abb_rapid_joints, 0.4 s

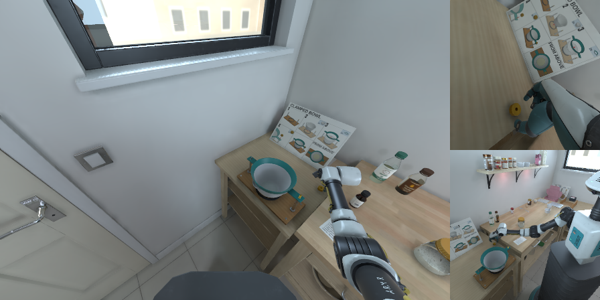R joints 30 29 58 16 -54 -1, 551 -529 50, -5 -14 -99, 97 -24 -1, 30, tips 15 16 124, 15 78 125, 6 44 74, -10 40 66, -22 39 60. Torso joints 428. Base. Head 0 41. Camera 77 -5 719, 75 0 -66, 0 -100 0
MoveAbsJ [29.5,28.6,58.5,16.4,-54.4,-0.9], vmax, fine, tool0;
g_MoveTo 29.8;
Set_thumb [14.9,16.0,124.3];
Set_index [15.4,78.1,124.9];
Set_middle [5.9,43.5,74.5];
Set_ring [-10.1,40.2,66.1];
Set_little [-21.6,39.2,59.8];
Set_torso [428.3];
Set_base [0.0,0.0,0.0];
Set_head [0.0,41.2];

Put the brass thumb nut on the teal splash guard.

MoveAbsJ [31.5,26.8,49.9,15.8,-47.6,-3.0], vmax, fine, tool0;
g_MoveTo 29.0;
Set_thumb [15.1,16.0,124.1];
Set_index [14.7,77.2,125.1];
Set_middle [5.9,43.5,73.6];
Set_ring [-10.1,40.1,66.3];
Set_little [-20.7,39.2,59.8];
Set_base [0.1,0.0,0.0];
